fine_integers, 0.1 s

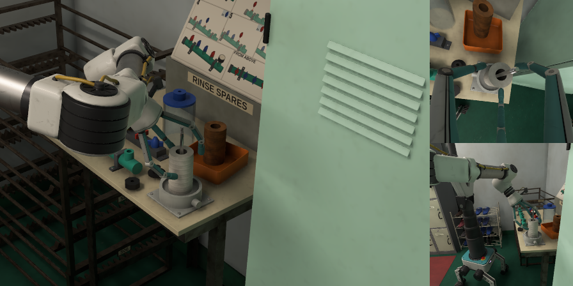R 570 -163 115, 58 0 -81, 7 -100 5, 79, tips 0 -47 199, 38 22 199, -40 22 200. Base. Camera 63 -1421 951, 36 78 -50, 92 -40 5
57018,-16306,11454,29654,1212,9577,7853,0,-4692,19880,3835,2179,19920,-4020,2230,19954,0,0,0

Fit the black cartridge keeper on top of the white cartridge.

57013,-16218,17429,29652,1206,9567,7694,0,-4292,19980,3435,1979,19920,-3620,2030,19954,-6,11,1
